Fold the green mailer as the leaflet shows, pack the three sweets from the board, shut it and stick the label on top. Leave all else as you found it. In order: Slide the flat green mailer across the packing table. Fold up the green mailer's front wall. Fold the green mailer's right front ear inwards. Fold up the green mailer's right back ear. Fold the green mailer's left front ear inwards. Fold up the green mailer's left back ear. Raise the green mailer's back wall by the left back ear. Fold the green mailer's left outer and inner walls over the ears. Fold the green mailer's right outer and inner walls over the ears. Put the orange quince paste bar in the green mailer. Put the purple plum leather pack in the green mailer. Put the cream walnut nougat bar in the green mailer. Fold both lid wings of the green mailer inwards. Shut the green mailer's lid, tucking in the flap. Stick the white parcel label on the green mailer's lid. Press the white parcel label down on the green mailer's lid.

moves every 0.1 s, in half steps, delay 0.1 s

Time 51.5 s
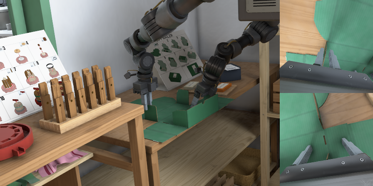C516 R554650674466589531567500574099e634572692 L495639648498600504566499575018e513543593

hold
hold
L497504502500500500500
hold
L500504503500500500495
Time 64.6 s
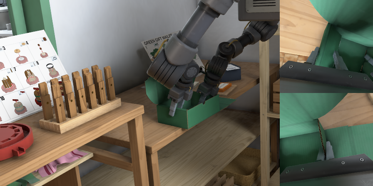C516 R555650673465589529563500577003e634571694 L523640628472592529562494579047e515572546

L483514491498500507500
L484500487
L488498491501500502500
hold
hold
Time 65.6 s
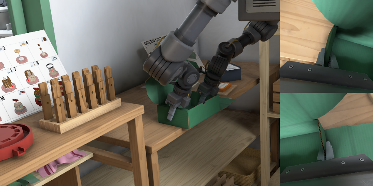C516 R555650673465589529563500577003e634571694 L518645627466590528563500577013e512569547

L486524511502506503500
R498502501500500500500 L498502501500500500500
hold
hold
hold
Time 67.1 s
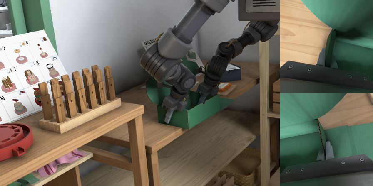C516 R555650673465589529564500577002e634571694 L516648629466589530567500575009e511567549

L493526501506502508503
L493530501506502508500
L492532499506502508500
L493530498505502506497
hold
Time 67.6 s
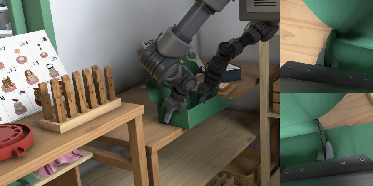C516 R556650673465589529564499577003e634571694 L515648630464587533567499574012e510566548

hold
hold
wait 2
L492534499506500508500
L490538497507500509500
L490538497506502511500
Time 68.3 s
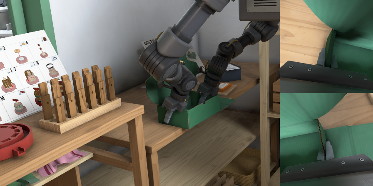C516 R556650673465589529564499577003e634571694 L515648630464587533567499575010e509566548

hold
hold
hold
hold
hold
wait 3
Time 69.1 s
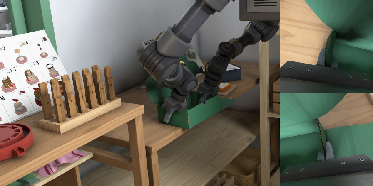C516 R556650673465589529564499577003e634571694 L515648630463586535566498575010e509566548

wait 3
L491542495
L489544493502504509500
hold
hold
L489546493500504510500
hold
hold
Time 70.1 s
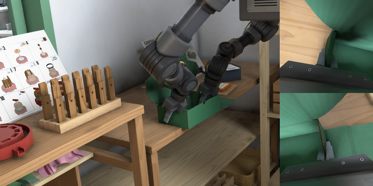C516 R556650673465589529564499577003e634571694 L515648630463586536566498575010e509566548

L495538491494504505497
L500530490490504500500
R496502501 L504522492489502499507
L505512491489502496500
L507510492490502497507
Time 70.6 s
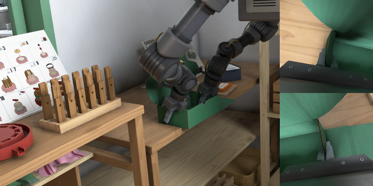C516 R556650673465589529563500577003e634571694 L515648630464587532567500574009e510567548

L503510495494502499500
L503510498498502501507
L500508497498500501500
hold
hold
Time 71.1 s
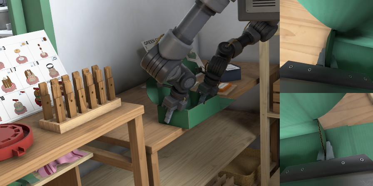C516 R555650673465589529563500577002e634571694 L516648629466590529567501574009e511568548

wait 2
L499516496499502506508
L496526495502502509500
L494534492503502510500e490490510
L493540491501502512508
L491540489501502512500
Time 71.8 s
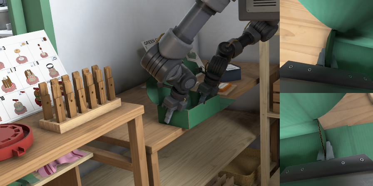C516 R555650673465589529564500577002e634571694 L516648629465589530567501574010e511567549

hold
hold
hold
hold
R496502501500498500521 L495530491499502506490
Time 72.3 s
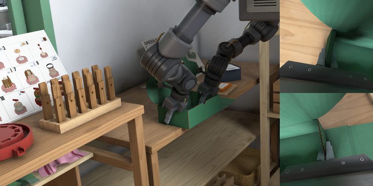C516 R556650673465589529564500577002e634571694 L516649629465588531567501574010e511567549

L497522492500502503500
Re521514488 L496520495500500503500
Re542532469
Re546538458
Re542536454
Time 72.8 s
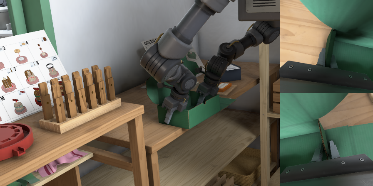C516 R555650673465589529563500578023e638574691 L516649629466589530567501574009e511568549

Re538534452
Re533532448
Re529530446
Re524526443
Re518524440
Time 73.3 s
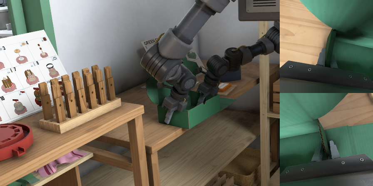C516 R555650673465589528563500578023e648584676 L516649629466589529567501574009e511568549

Re513524436
Re509522434
Re502518432
R497500500e498516430
R508470494e509508463 L496514498501500502500
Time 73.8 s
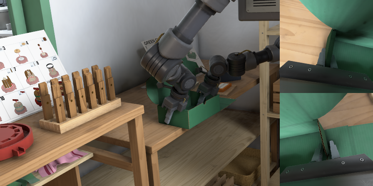C516 R555650673465589528563500578023e651590658 L516649629466589529567501574009e511568549

R520430484 L498506501502500499500
R534406478 L500504503502500499500
R543406474
R567432478500500500500
R590470485
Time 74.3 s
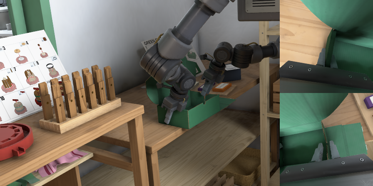C516 R562632668464589529563500578023e654587668 L516649629467590530567500574009e511568549

R592504494498500504500 L500502500
R578528502498502514500e579476532
R558542505499504524500e598488499 L497502492
R537544511498506532500 L494502482500498500500
R528546513497504535500 L491502476500496500500
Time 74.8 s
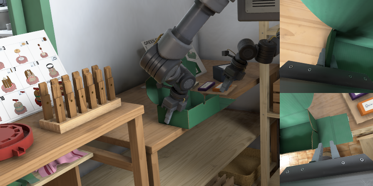C516 R582633667456585529564507577023e669577687 L515649629467590530567500574009e511568548

R524552514499504537500 L490502475500496500500
R524556517498504540500 L490502477500496500500
R524556517498504540500 L489502476500494500500
R526554517498504540500 L490502475
R525554516497504538500 L491502476500496500500
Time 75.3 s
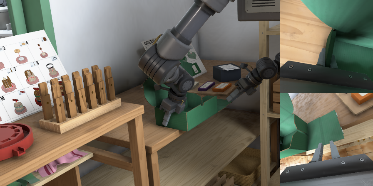C516 R589647671431566530561530574023e685575683 L513649623466590528564500577009e509567542

R516538510498504527500 L494502482
R507516505
R500502500500500503500
R500500500
hold
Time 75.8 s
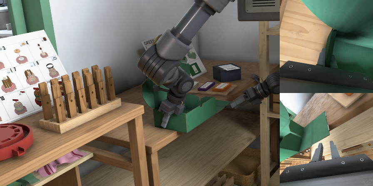C516 R593655674420552531555542572023e687577677 L512649619466590528562500578009e509567539

hold
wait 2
R499498498
hold
hold
R486516514e480506503
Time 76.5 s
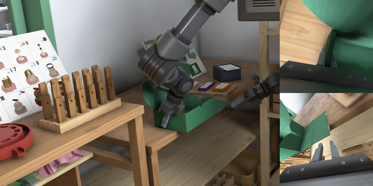C516 R593654674420552531555542572023e687577677 L512649619465590528562500578009e509567539

R470530526500502500500e463512501
R462532533
R467522529496502501500
R482482519488500504500
R495444507481498508507
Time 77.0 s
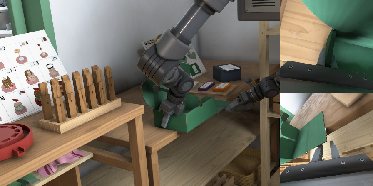C516 R586660680420551531556543571024e680580677 L512649619466590528562500578009e509567539

R496426498475494507500
R491422492471492508524e526448566
R484424487469488506500
R479428481468484502522
R470436475471480495500
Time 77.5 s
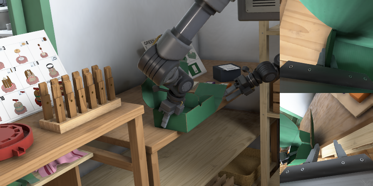C516 R584643679416552515549562561047e686568692 L512649619466590528561498579009e509567539

R465442472473476488500 L499502498497504502500
R459454471479476481500
R456460471487476474500
R448464467495478471500
R441468460501480469500
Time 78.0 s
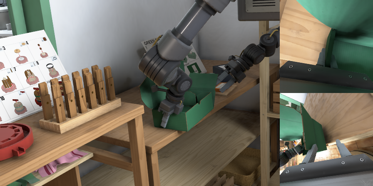C516 R575629672424564488547567558062e679558706 L511649620468591528559496581009e509567539

R439476459505486473500e390496526
R439486462502490480500
R437502458499492486500 L510506503
R435522462498496488488
R446534474503498490500
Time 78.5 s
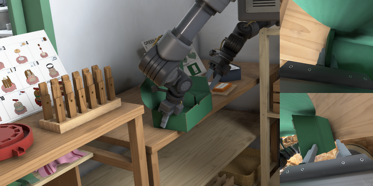C516 R561625662440578483552554566062e655558710 L511649619466590527560499580010e509567539

R455536479508500491485
R469532489517500486500
R482526499527500479500
R487520503530502476500
R489520506533502477500
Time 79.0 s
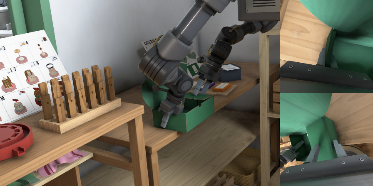C516 R551633658450586493557539572047e636563704 L511649619465590526561500579009e509568540

R489526509535502480500e421506458
R487532510535502483500e426508451
R484542512533502487500e441510455
R484550515527500492465
R494534518516500495500
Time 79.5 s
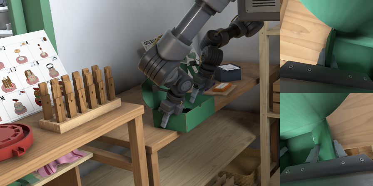C516 R548640660465591520562507578047e617564693 L511649619466590526561500579009e509567540

R505510519507500499500
R511500520
R510498515501500502500
hold
R502502509
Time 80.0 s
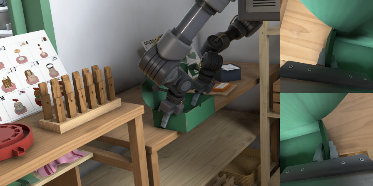C516 R548644664465590526561502579017e617564694 L511649619466590526561500579009e509567539

hold
hold
R502502506503502498497
R499508508
R494522512506498498500
R492532516508496497500
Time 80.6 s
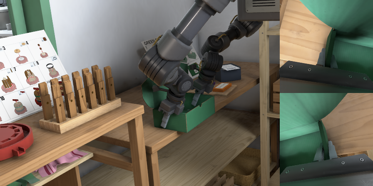C516 R548644664465590526561501579015e617564694 L511649619466590526561500579009e510567540

R494536515506498498507
R498532514
hold
R502512509505502496507
R502510509503502498500
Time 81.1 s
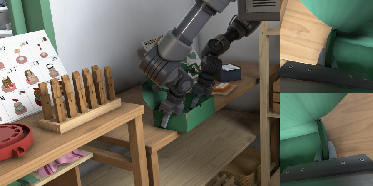C516 R547648665465590527559499580014e616563694 L512649619466590526560500580009e510568540

hold
hold
hold
R502510506503502498507
hold
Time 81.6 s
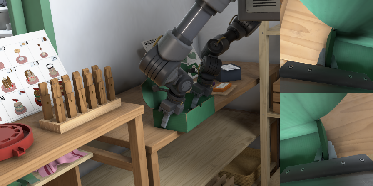C516 R547648665465590527560499580012e616563693 L512649619466590526561500580009e510568540

hold
R501506504502500499506
R501504504
R501502504503500498506
hold
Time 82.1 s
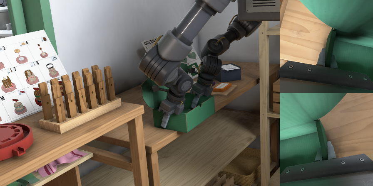C516 R548648666466590527560499580009e616563694 L512649619466590526561500580009e510568540

R498502504502502499506
Re493496498
hold
hold
hold
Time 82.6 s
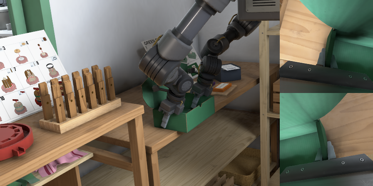C516 R547648666466590527560499580009e615563694 L511649619466590526561500580009e510567540

R501508507506502501508
R502516509507502502500
R503522510510502503500
R504528512510502503508
R506532513510502503508
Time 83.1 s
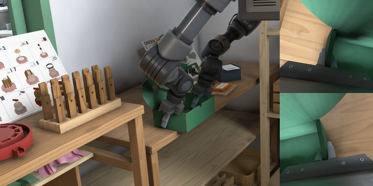C516 R547648666464589528559499580010e615562694 L511649619465590526560500580009e510567540

R506536513511502504500
R507538515
hold
hold
hold
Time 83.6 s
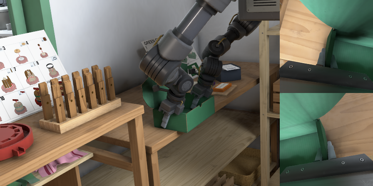C516 R547649666464589528559498581010e615563694 L512649619466590526560500580009e510567540

hold
R503520508503502500500 L500502503501502502500
R499506506496500498500 L499502506501498502500
R493502526497500500500 L492502529
R485500552e496478521 L485502555e500494548
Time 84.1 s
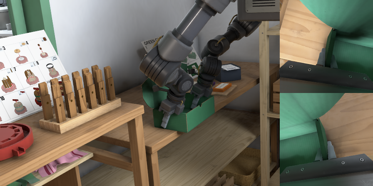C516 R547649666465590526559500581010e616563694 L512649619465590525560500580009e510568540

R482502565501504502500e496476524 L481502569501502502500
R481502566e498480520 L478504569
R481502566501504502500e501482517 L476504570501502502500
R480502565501504502500 L478502569501502502500
R481502563501504502500 L479502567501502502500
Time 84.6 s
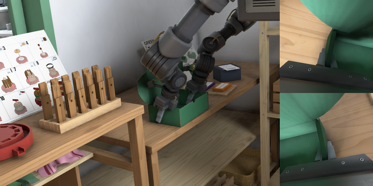C516 R543649683466590526560500580009e615558699 L506649637466590526561500579009e512567554

R483502559 L480502562501502502500
R490502539 L487502541
R496502514
hold
hold
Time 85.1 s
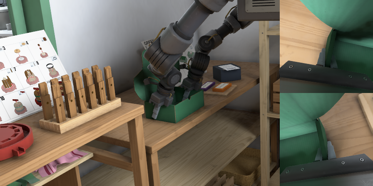C516 R540649693466590526561500579010e615555701 L503649647466590526562500579009e514565566

L500500500500500500500
hold
hold
hold
hold
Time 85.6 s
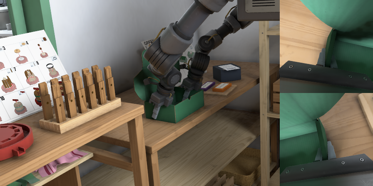C516 R540649692466590526561500579010e615555701 L503649647466590526562500579009e514565566

L500500500
hold
hold
R500502500501502502515 L500500500500500500515
hold
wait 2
